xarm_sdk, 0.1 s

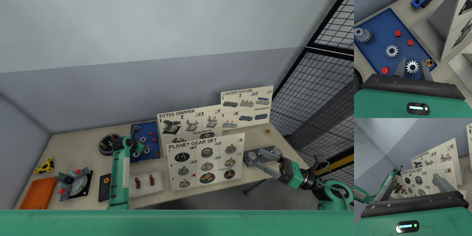R 364 -342 329, 61 79 -10, 69 -58 -43, 110. L 565 205 89, 47 -33 -82, -59 -81 -1, 37. Base. Camera 131 -1 833, 67 0 -75, 0 -100 0
right.set_servo_cartesian([364.2, -342.2, 329.1, -102.5, -63.9, -26.3])
right.set_gripper_position(850)
left.set_servo_cartesian([564.5, 204.6, 88.8, -179.1, -35.1, -36.4])
left.set_gripper_position(288)
base.move(0.0, 0.0, 0.0)

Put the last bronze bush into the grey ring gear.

right.set_servo_cartesian([364.1, -342.1, 329.3, -102.5, -64.0, -26.2])
left.set_servo_cartesian([546.7, 154.0, 86.0, -179.1, -35.1, -39.4])
base.move(0.1, 0.0, 0.0)
